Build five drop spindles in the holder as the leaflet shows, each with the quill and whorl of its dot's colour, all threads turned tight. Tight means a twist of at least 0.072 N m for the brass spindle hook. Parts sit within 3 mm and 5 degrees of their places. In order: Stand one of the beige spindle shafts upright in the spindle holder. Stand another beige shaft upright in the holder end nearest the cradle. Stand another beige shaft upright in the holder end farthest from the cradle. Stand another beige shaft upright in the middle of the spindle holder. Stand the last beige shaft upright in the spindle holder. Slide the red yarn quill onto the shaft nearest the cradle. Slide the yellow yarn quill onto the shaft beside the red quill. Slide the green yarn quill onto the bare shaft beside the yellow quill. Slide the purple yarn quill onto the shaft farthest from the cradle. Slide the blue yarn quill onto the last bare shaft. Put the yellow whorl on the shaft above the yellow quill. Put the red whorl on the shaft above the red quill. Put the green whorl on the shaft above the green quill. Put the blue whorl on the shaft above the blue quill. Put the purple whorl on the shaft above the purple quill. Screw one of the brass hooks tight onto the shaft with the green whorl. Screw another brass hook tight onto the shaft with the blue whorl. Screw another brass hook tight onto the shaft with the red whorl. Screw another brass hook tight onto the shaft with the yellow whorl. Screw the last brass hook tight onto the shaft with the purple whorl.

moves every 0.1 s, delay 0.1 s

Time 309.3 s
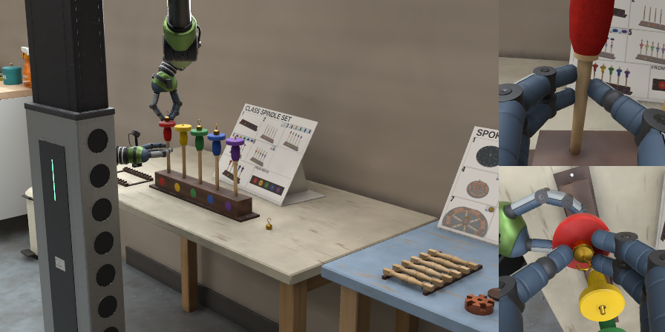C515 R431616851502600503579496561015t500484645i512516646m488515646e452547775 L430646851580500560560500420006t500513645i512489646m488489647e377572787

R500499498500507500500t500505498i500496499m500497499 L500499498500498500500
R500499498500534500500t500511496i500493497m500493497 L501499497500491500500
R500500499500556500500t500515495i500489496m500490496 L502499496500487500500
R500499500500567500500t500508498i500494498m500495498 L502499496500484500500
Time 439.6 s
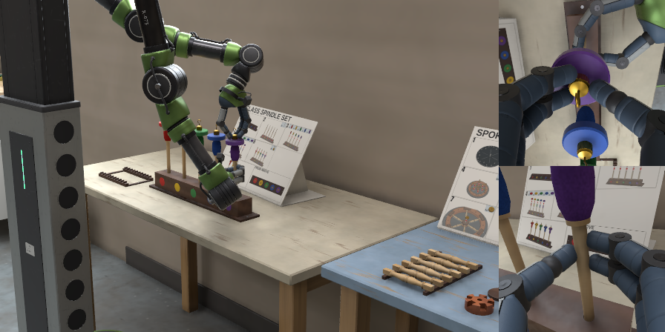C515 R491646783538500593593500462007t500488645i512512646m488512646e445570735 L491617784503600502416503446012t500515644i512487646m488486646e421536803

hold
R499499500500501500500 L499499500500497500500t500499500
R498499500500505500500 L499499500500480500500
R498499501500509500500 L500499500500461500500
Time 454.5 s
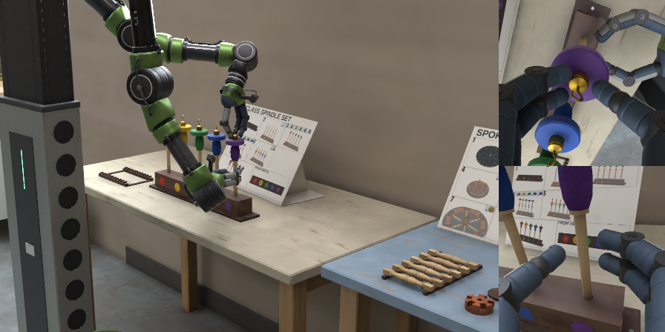C515 R487646777548500588588500452028t500477646i512522646m488522647e435572736 L491615784502600503443503418019t500518644i512482646m488481646e415544806

L499474500i500498501
L499484500m500499500
hold
Lt500501500i500499500
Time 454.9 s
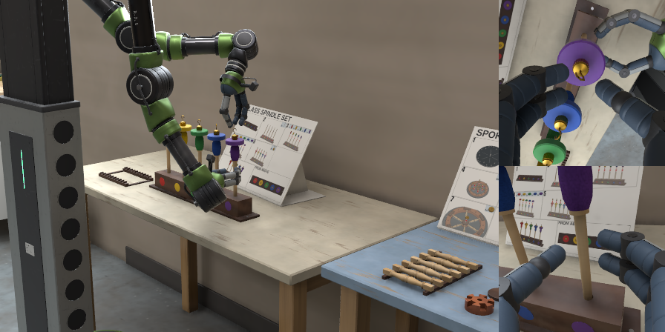C515 R487646777548500588588500452028t500477646i512522646m488522647e435572736 L491607784502600503443503418023t500521645i512480647m488480646e414545806

hold
L498499500
R498500497t500496500i500504500m500504500 L499497499t500505500i500495500m500495500
R498500488499502500500t500491500i500509500m500509500 L503491494499501497500t500510500i500490500m500490500
R499501477498505500500 L510484488498502493500
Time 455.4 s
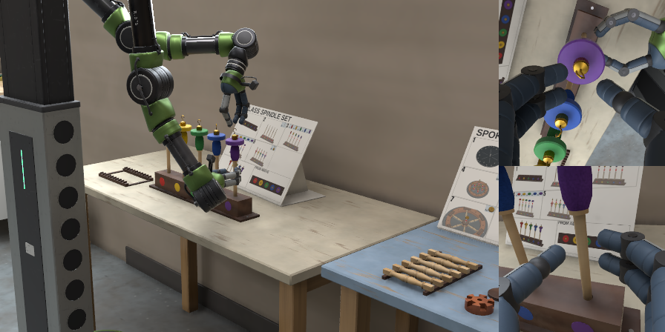C515 R487646777548500588588500452029t500476646i512522646m488522647e435572736 L491606784502600503443503418026t500522645i512479647m488479646e414545806

R506501468498512501500 L518479481497503488500
R515500462497517501500 L523478475496503485500
R522498460498521501500 L524480474496503484500
R524497460499522501500 L523483476496503485500
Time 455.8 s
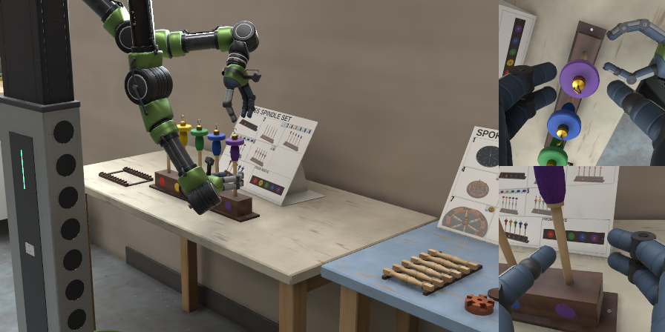C515 R490647767558503582582499442045t500468646i512530647m488530647e433572736 L497600779513599500441508419044t500531645i512470647m488470646e414545804

R522498463501521499500 L517488482497503488500
R519499467502518498500 L513491487498502491500
R515499474502514497500 L506494493
R510499481502510498500 L502497497499500497500
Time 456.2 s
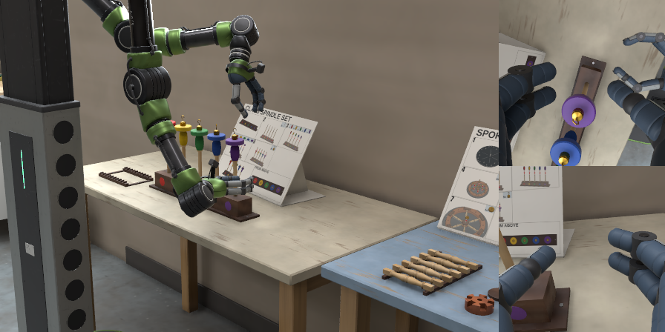C515 R498646754576502565565499424046t500468646i512531647m488531647e433572735 L504596772528596495440514421044t500531645i512470647m488470646e414544802

R505499489
hold
L498499500
hold
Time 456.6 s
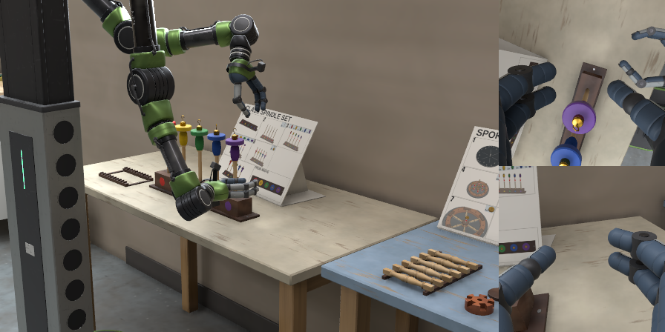C515 R502646748581500558558500419046t500468646i512531647m488531647e435571732 L505595771530595495441515421044t500531645i512470647m488470646e413545802

hold
hold
hold
hold
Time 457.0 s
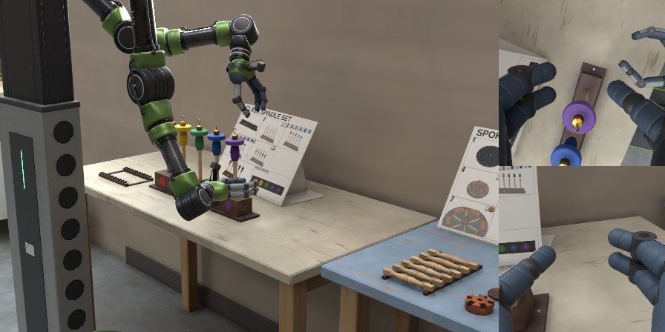C515 R501646748581500558558500419046t500468646i512531647m488531647e435571732 L505595771530595495441515421044t500531645i512470647m488470646e414544802

hold
hold
hold
hold
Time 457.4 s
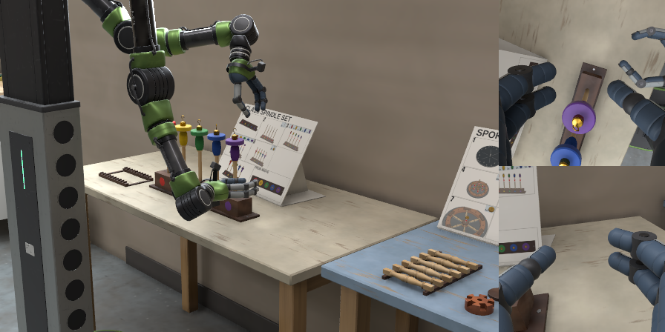C515 R501646748581500558558500419046t500468646i512531647m488531647e435571732 L505595771530595495441515421044t500531645i512470647m488470646e414544802

done
